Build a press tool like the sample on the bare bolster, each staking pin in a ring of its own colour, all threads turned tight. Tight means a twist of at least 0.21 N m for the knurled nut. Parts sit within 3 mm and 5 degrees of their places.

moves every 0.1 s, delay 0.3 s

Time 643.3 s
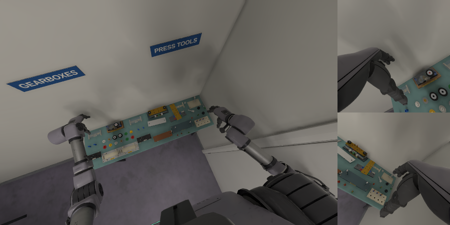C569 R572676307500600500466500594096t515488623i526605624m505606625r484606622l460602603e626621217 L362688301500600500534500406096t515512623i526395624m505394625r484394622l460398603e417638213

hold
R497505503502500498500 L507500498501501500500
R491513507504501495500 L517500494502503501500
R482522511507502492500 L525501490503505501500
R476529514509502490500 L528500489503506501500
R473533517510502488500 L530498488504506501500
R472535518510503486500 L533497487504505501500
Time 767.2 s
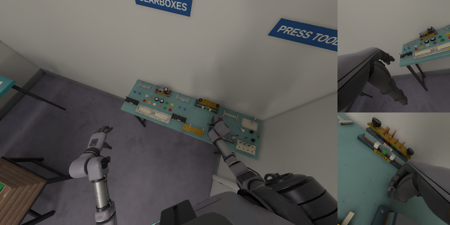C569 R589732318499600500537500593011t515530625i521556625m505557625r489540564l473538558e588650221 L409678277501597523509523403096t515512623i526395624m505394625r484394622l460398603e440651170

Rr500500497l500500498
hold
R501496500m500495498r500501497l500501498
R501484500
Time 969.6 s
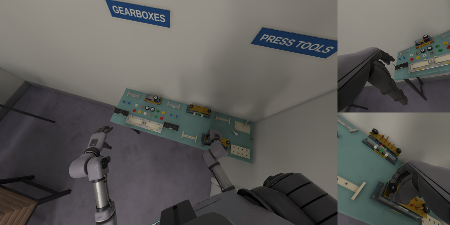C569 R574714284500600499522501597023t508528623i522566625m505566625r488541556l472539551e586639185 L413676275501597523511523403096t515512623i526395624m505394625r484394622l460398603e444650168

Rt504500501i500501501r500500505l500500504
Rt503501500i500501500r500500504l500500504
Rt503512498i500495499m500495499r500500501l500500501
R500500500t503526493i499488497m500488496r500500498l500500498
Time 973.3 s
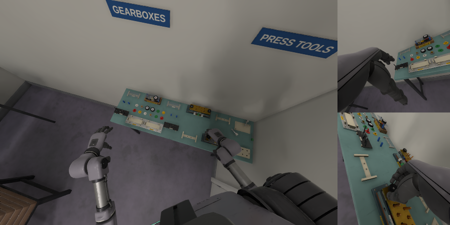C569 R574713284499600500462500593023t515528625i522566625m505566626r489540566l473537559e605634190 L413676275501597523511523403096t515512623i526395624m505394625r484394622l460398603e445650168

R500500501500510500500t502525490m500486494r500500497
R500500501499530499500t502524491r500500497l500500498
R500500501499546499500t503528489i499489497m500484493l500500498
R500500501500554499500t505532486i499488496m500482491r500500497l500500498
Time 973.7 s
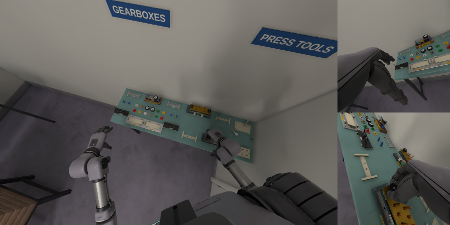C569 R574714283499600500462500593019t515530624i522564624m505565625r489540563l473537557e605634190 L413676275501597523511523403096t515512623i526395624m505394625r484394622l460398603e445650168

R502501501500555499500t508535483i499488496m500479490l500501498
R501501501500556499500i499487495r500501497l500501498
R502500500500546499500t514535484l500501498
R504500498500525499500i499491497m500477490r500501498
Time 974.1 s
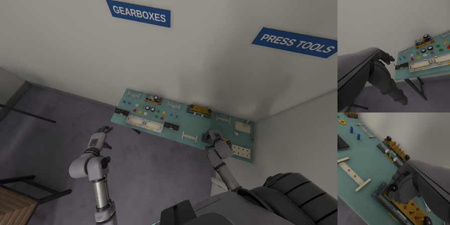C568 R574712285499600499515501599019t510531623i522563624m505566625r489540560l473537554e588637186 L413674277501597523510523403096t515512623i526395624m505394625r484394622l460398603e444648170

R506500496499509499500t508534484i499491497m500473488r500501499l500501499
R506501494t500527486i499491497m500477490r500501499
Ri499489496m500478490r500501499l500501499
Rt498512494i500494498m500487495
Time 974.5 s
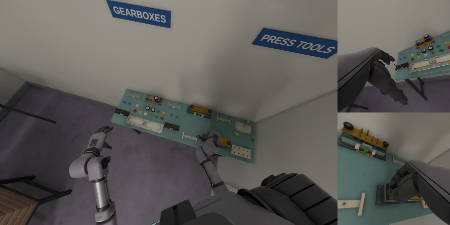C568 R573712287499600501569500573006t520540621i521555621m505567625r488541557l473538552e572643190 L412674278501597523510523403096t515512623i526395624m505394625r484394622l460398603e444648169

Rt500501499i500500499m500499499r500499500l500499500
Rt500499500i500501500m500500499r500499501l500499501
Rm500500499
Rt498498500i500500499m500500499
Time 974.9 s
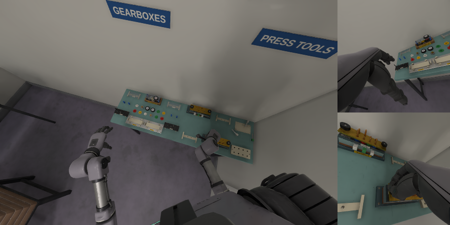C568 R573712287499600501569500572000t523546619i521556622m505564626r488543556l472540551e572643190 L412674278501597523510523403096t515512623i526395624m505394625r484394622l460398603e444648169

Rt497497501
Rt496493502i500503500m500503500
Rt492481505i501511502m500506500r500499504l500499503
Rt490474506i501514503r500499505l500499505
Rt488471505i501510502m500502500r500499506l500499505
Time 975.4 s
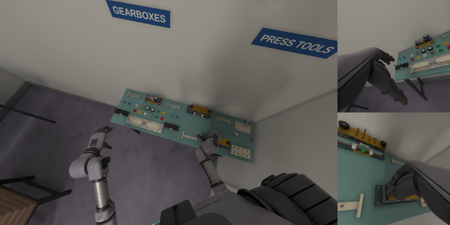C568 R573712287499600501570500572003t526546618i522560622m505567625r488542557l473539552e572643190 L412674277501597523510523403096t515512623i526395624m505394625r484394622l460398603e444648169

Rt487478502i500502501m500499500r500499505l500500504
Rt496497500r500500504
Rt501506500i500498500m500499500l500500502
Rt503509500m500499500
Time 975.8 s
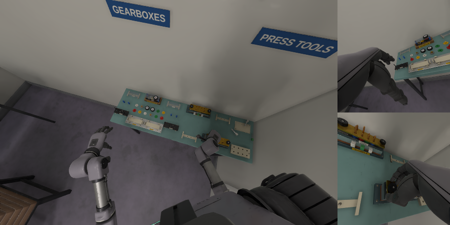C569 R574714284500600500570500572039t515518624i523573625m505572625r489540563l473537557e572644189 L413676275501597523511523403096t515512623i526395624m505394625r484394622l460398603e445650168

R500500500500490500500t502505500
R500500499500470500500
R501500499500453500500
R502500498500446501500
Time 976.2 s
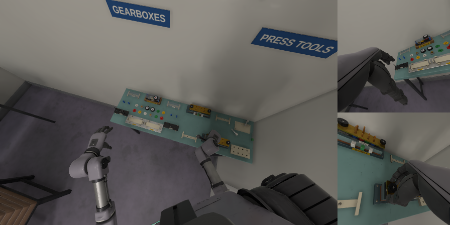C569 R574714284500600500569500573035t514521624i523571625m505571625r489540566l473538560e573644189 L413676275501597523511523403096t515512623i526395624m505394625r484394622l460398603e445650168

R501500499500445501500m500501500
R500500499500445501500
R500500500501455501500
R500500501501475501500
